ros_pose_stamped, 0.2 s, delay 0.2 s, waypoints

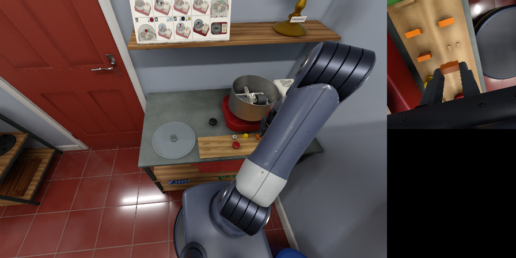R 382 -265 93, -1 0 -100, -100 2 1, 27. Base. Camera 12 145 773, 57 -6 -82, -11 -99 0
pose: {position: {x: 0.3823, y: -0.2650, z: 0.0931}, orientation: {x: 0.700, y: -0.715, z: -0.004, w: 0.005}}
gripper: {position: 0.0269}
base: {forward: 0.0000, left: 0.0000, turn_left: 0.000}

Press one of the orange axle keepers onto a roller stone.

pose: {position: {x: 0.4043, y: -0.2472, z: 0.1631}, orientation: {x: 0.703, y: -0.711, z: -0.005, w: -0.002}}
gripper: {position: 0.0164}
base: {forward: -0.0002, left: -0.0007, turn_left: 0.000}
